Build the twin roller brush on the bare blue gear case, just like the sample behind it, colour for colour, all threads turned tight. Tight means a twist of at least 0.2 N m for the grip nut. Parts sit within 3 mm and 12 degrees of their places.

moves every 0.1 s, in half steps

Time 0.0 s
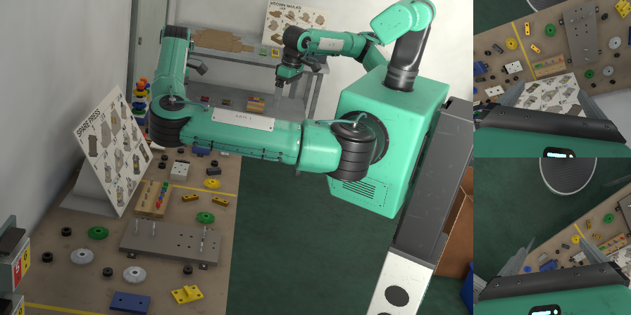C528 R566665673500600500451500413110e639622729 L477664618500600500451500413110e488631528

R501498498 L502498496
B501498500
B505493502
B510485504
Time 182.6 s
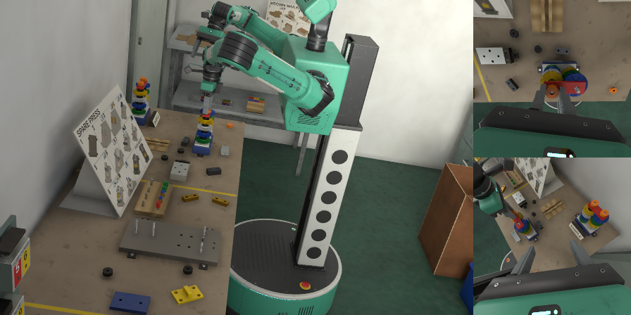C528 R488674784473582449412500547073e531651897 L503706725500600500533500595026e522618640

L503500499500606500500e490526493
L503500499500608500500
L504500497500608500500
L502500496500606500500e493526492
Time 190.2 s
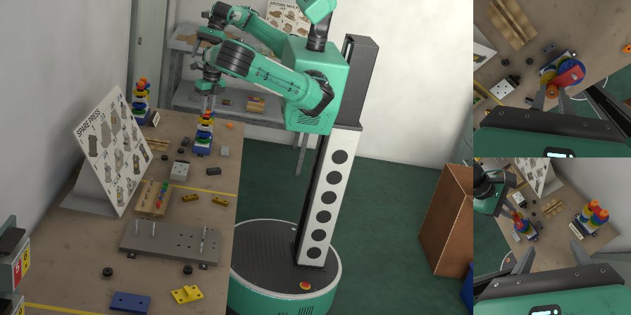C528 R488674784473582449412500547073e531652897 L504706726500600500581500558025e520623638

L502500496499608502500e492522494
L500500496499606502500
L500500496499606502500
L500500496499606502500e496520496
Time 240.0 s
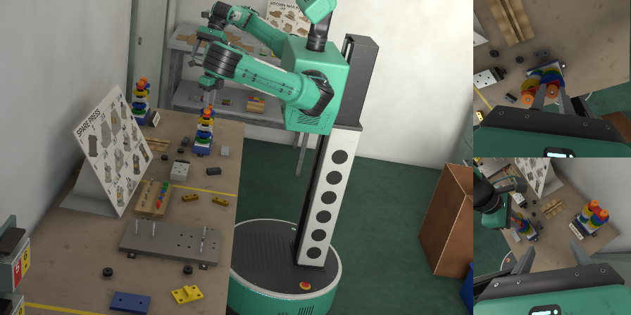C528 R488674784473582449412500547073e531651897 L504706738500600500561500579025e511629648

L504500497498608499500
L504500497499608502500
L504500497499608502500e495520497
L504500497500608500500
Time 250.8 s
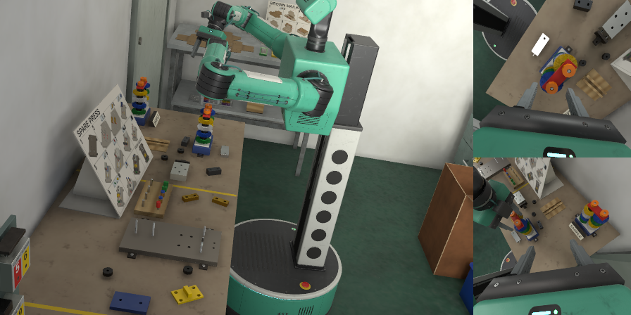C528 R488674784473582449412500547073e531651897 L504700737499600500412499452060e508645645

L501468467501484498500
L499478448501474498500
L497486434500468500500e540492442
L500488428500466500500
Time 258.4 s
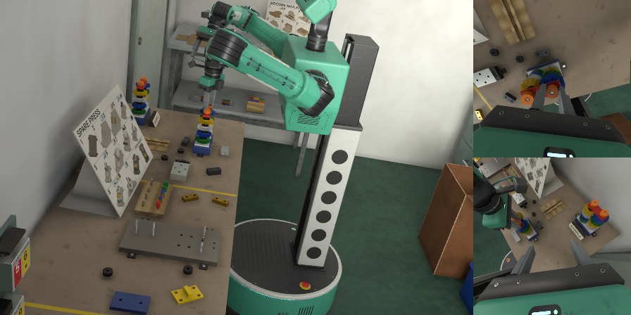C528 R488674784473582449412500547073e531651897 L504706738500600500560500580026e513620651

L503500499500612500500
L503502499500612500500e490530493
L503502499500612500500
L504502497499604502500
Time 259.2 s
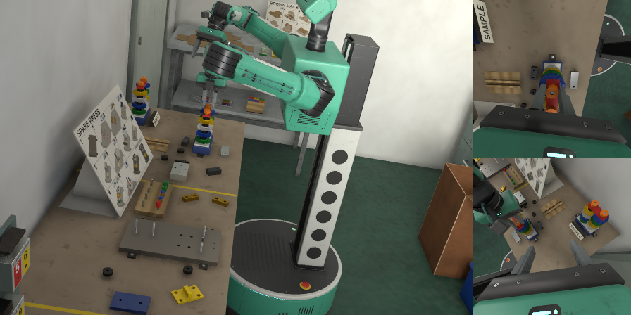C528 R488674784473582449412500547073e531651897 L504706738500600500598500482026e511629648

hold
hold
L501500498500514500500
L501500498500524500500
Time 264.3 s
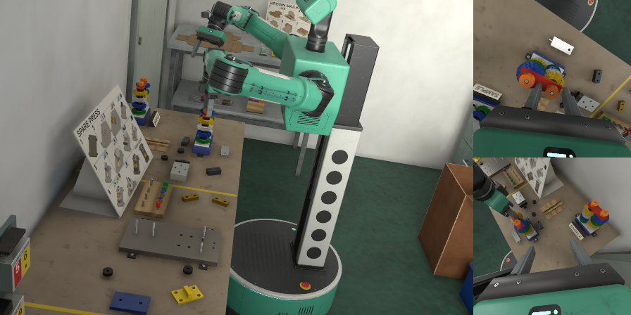C528 R488674784473582449412500547073e531652897 L504707725500600500528500404042e517636634

L501494498
L501472498
L501450494
L502450470
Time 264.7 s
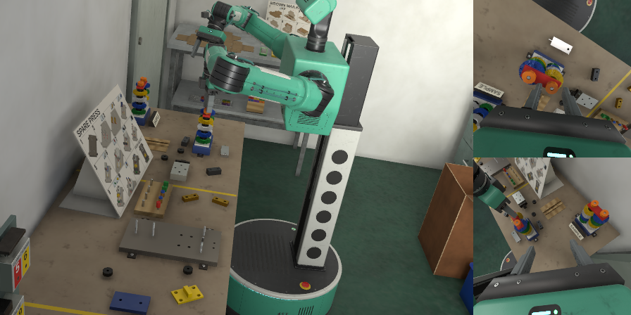C528 R488674784473582449412500547073e531651897 L504701725500600500528500404042e518634634

L499460439e546492449
L497468411e564502429
L496474400e571516424
L499480412e564516438
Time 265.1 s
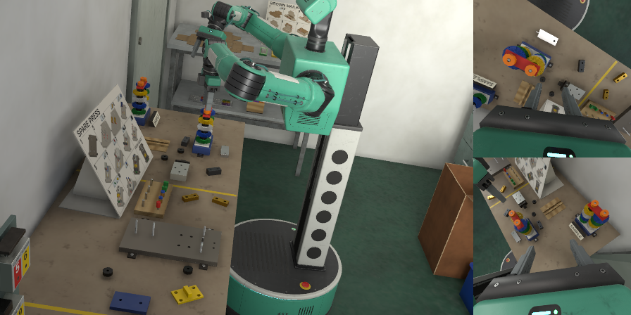C528 R488674784473582449412500547073e531651897 L503694708499600501528501404042e532634619

L498486436
L499492466498500499500
hold
L502498501
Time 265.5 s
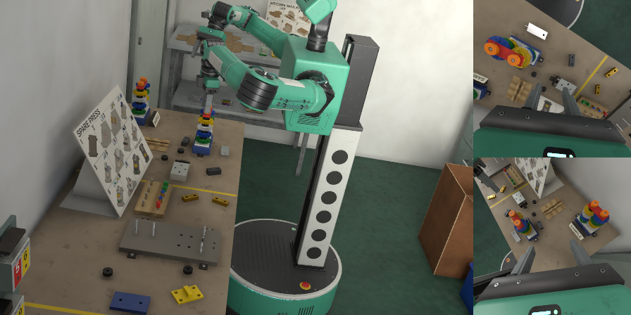C528 R488674784473582449412500547073e531651897 L502692699500600500527500404042e539636613

hold
hold
hold
hold
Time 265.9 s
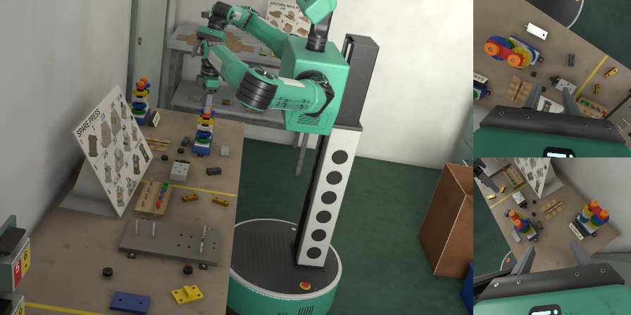C528 R488674784473582449412500547073e531651897 L502692699500600500528500404042e538636613

hold
hold
hold
hold
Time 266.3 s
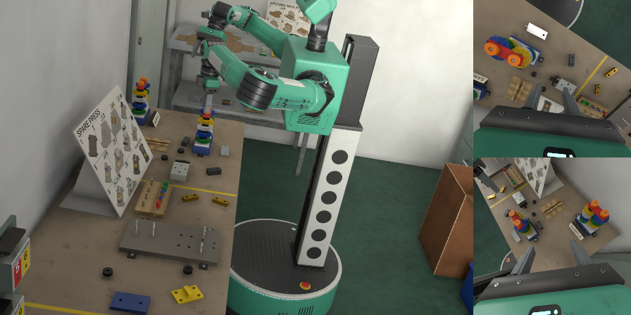C528 R488674784473582449412500547073e531651897 L502692699500600500528500404042e538636613

done
